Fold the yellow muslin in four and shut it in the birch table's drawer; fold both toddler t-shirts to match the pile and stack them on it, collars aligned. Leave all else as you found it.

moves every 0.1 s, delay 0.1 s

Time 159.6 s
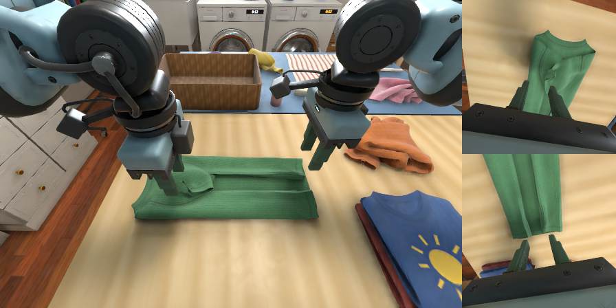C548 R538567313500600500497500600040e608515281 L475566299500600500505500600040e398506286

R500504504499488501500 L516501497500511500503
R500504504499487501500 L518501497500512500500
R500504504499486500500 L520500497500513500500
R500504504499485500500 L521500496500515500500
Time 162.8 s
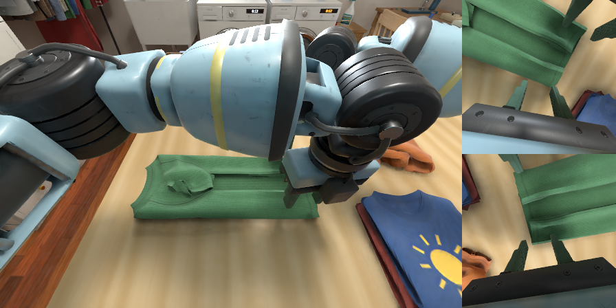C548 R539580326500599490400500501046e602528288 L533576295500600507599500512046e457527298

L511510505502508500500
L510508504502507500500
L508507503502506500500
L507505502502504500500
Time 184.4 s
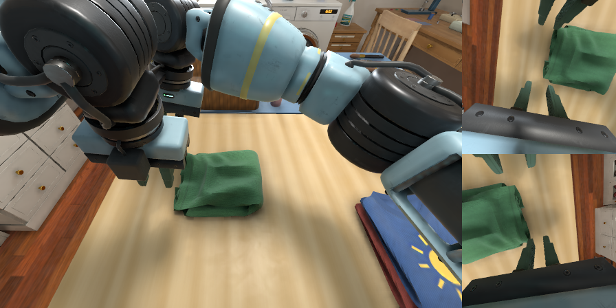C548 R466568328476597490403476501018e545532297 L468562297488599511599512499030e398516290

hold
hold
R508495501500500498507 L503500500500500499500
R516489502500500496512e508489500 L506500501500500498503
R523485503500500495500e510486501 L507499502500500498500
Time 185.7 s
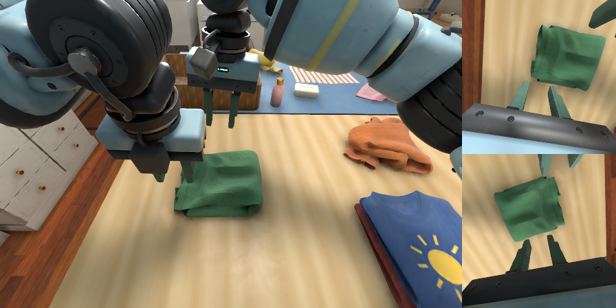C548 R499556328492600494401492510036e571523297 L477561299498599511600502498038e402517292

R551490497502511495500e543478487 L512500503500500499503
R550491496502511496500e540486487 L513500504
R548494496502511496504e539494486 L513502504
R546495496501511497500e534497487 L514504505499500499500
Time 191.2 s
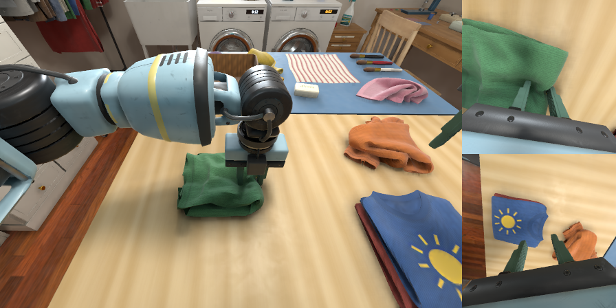C548 R581548296500600500460500592048e635521250 L510587313499600501600501499034e434532301

L497505500
L498505500499500499494
L498505500
L498505500500500499495
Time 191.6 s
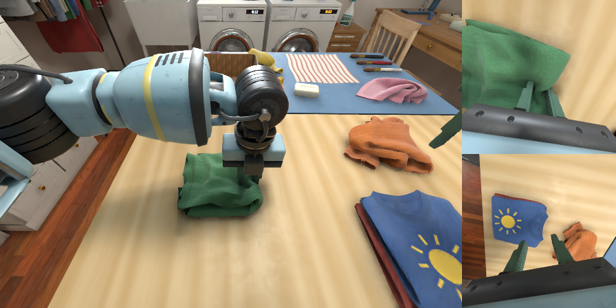C548 R581548296500600500460500592048e635521250 L509587313499600500600501499024e433532301

L497505500
L497505500500500500493
L497505500
L498505500499500500494
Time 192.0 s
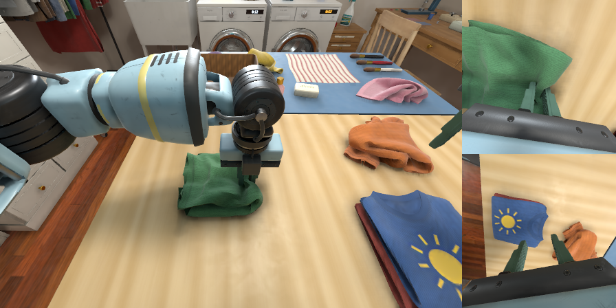C548 R581548296500600500460500592048e635521250 L508587313500600501600500499015e432532301

L497505500
L497505500500500500496
L497505500
L496505500500500500495
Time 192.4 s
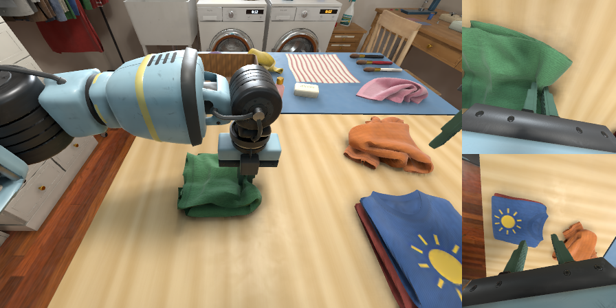C548 R581548296500600500460500592048e635521250 L507587313500600501600500499009e431532301

L497505500499500500495
Le500499500
hold
L498505500500500501500
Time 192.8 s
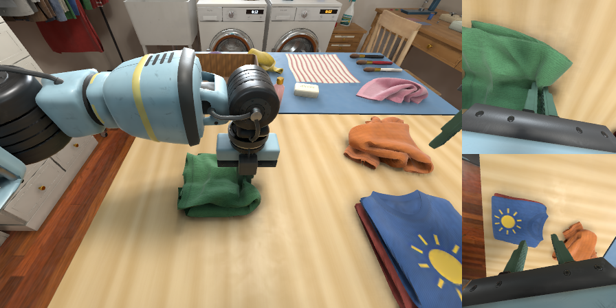C548 R581548296500600500460500592048e635521250 L507587313501600500600499499007e430532301

hold
hold
L497501500
L497496500
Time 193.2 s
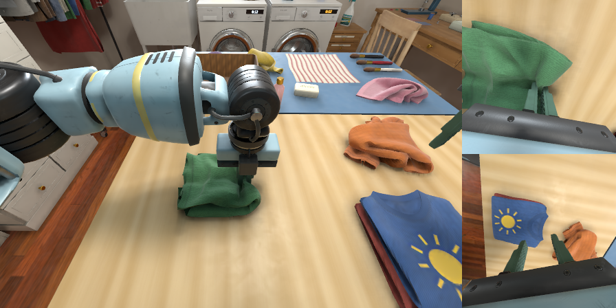C548 R581548296500600500460500592048e635521250 L506587313500600501600500499007e430531301

L497491500
L497487500
L497484500
L497483500
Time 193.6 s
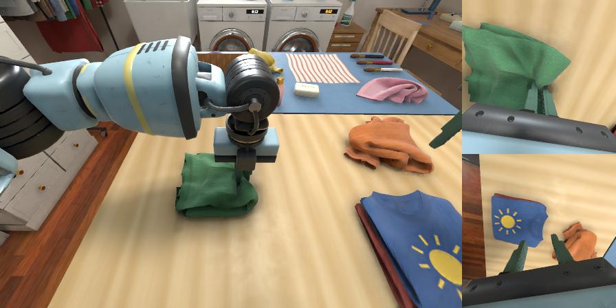C548 R581548296500600500460500592048e635521250 L505583313500600500600500499007e429530301

L497482500
L498482500
L497482500
L496481501
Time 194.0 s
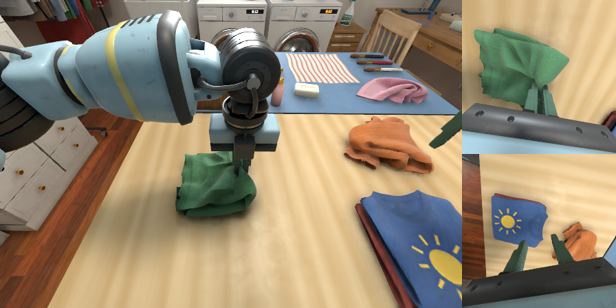C548 R581548296500600500460500592048e635521250 L504575313500600500600500499007e428526300

L496480501
L495479500
L495479500
L495479501
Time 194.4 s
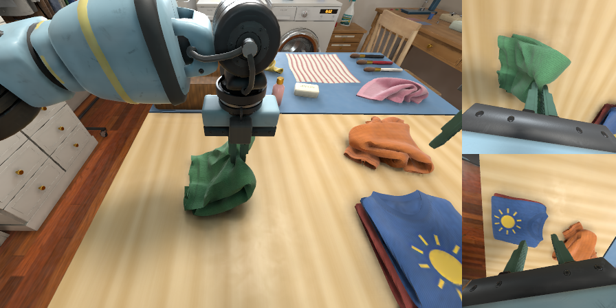C548 R581548296500600500460500592048e635521250 L502566313500600500600500498007e427522300

L495477501
L495477500
L495478500
L496478500e499486496
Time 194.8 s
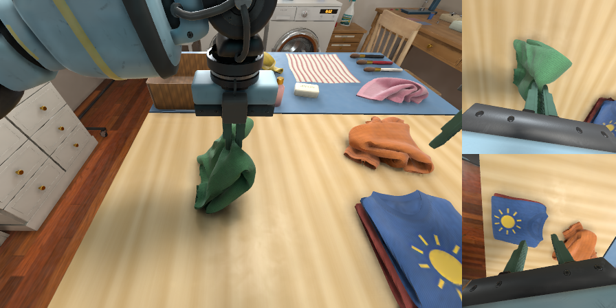C548 R581548296500600500460500592048e635521250 L499555313500600500600500498007e425516298

L497479500e500486496
L498479500500499500500
L500480499500498500500
L501480499500496500500
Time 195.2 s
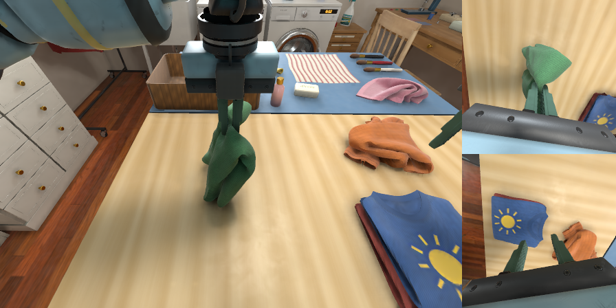C548 R581548296500600500460500592048e635521250 L499546313500600500600500500007e426511297

L501480499500493500500
L501479499500491500500
L502480498500490500500
L502482498500489500500
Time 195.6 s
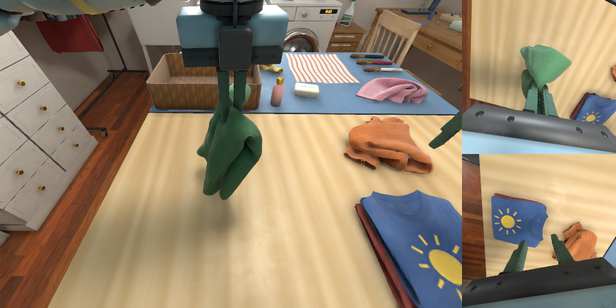C548 R581548296500600500460500592048e635521250 L499539313500600500599500510007e427507295

L501486499500491500500
L501489499500493500500
L501494499
hold
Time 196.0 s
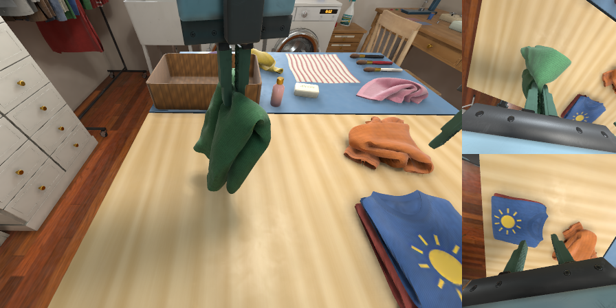C548 R581548296500600500460500592048e635521250 L500533312500600500598500522007e429504294

hold
hold
hold
hold
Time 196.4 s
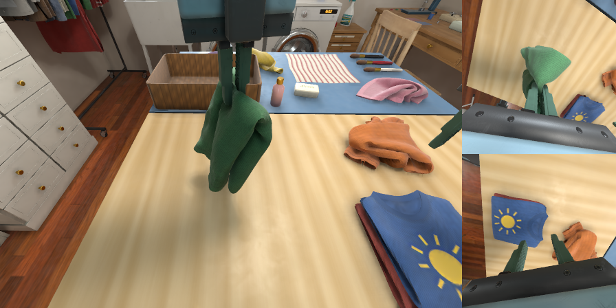C548 R581548296500600500460500592048e635521250 L500533312500600500598500522007e429503294

hold
hold
L500500501500499500500
hold
L500500500
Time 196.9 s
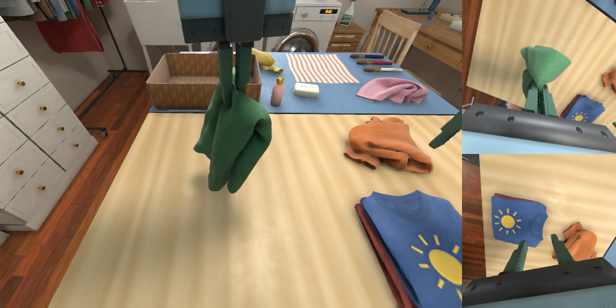C548 R581548296500600500460500592048e635521250 L500533312500600500597500523007e429503294

hold
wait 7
L499499503501496500500
L499498507501492499500
L498497510502489499500
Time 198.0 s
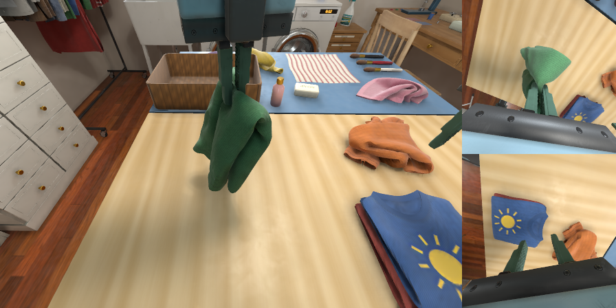C548 R581548296500600500460500592048e635521250 L499533313500600501596500526007e429503294

L498496511502488498500
L498496511503486498500
L498496512503485498500e499493497
L498495514503484498500
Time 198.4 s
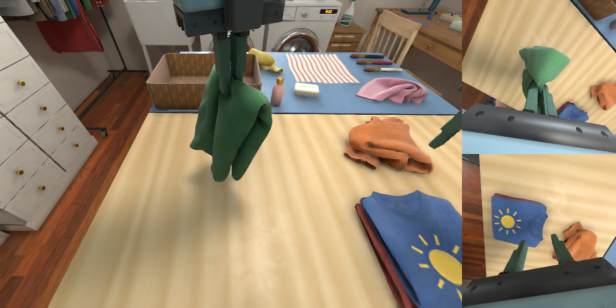C548 R581548296500600500460500592048e635521250 L499531318502600505590496544007e428501293

L497495515503483498500
L497495515503482497500
L497495516503481497500
L497495516503481498500
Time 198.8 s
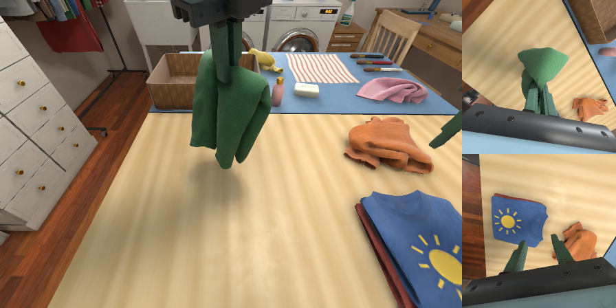C548 R581548296500600500460500592048e635521250 L498529324504599509575491565007e427500292

L497495516504481498500
L497495516504481498500
L496495516504481497500
L496495516503482497500
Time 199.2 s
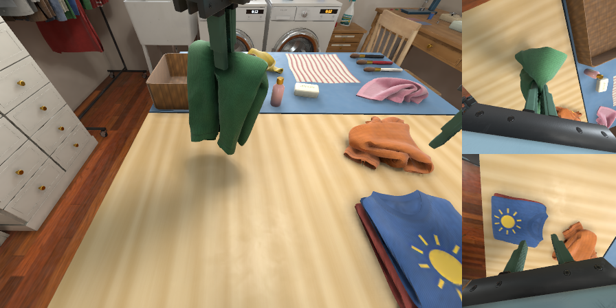C548 R581548296500600500460500592048e635521250 L496527330504599515556486581007e428498291

L496495515503482498500
L497495514503483498500
L497495514503484498500
L497496514503485498500
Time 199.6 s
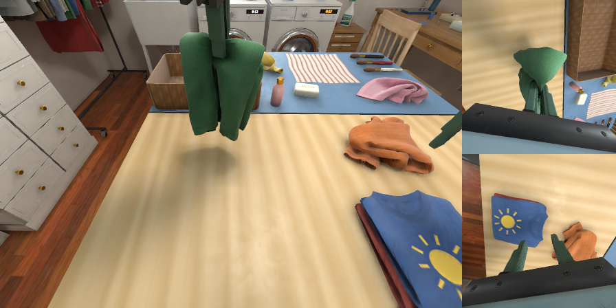C548 R581548296500600500460500592048e635521250 L495525337503598520529480593007e430497291

L497496512503486498500
L498496510503487499500
L498497509502489499500
L498498507501491499500
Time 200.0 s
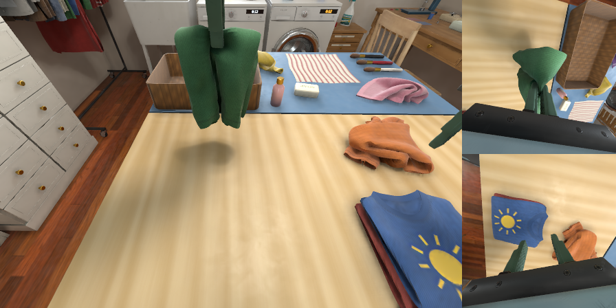C548 R581548296500600500460500592048e635521250 L494523342501597525509475596007e432496290

L498498506501493499500
L499499503501496499500
hold
L500500500
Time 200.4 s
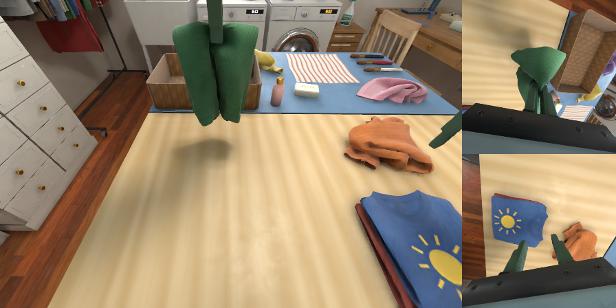C548 R581548296500600500460500592048e635521250 L493523344500597526501474597007e433496290

hold
hold
hold
hold
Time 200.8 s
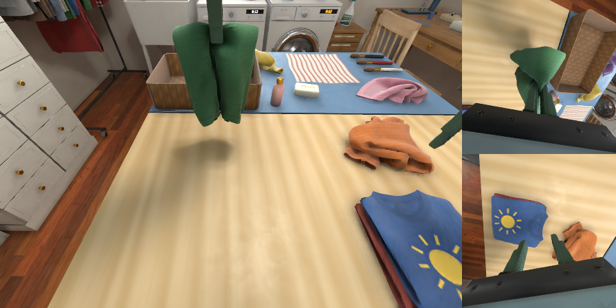C548 R581548296500600500460500592048e635521250 L493523344500597526501474597007e433496290

hold
hold
B498497500
B496493500
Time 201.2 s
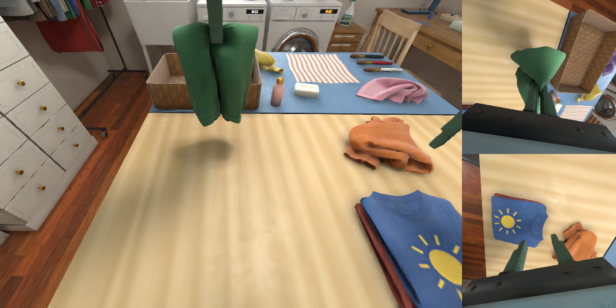C548 R581548296500600500460500592048e636521249 L493523344500597526501474597007e433496290

B493489500
B491486499
B489483499
B487480500
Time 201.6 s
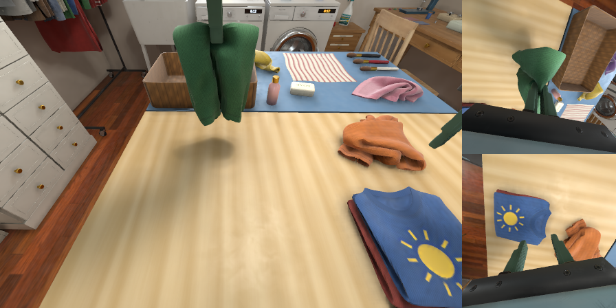C548 R581548296500600500460500592048e635521250 L493523344500597526501474597007e433496290

B485477500
B483474500
B481471499
B480469499
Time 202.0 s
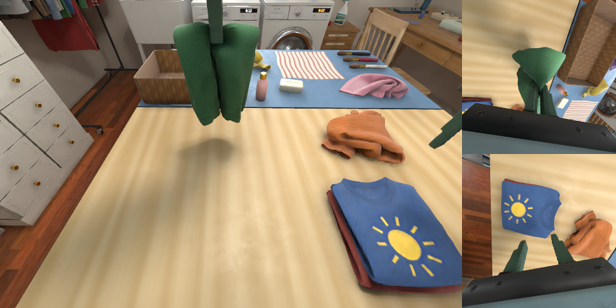C548 R581548296500600500460500592048e637521248 L493523344500597526501474597007e434496289

B479467499
B478465499
B477464499
B476463499
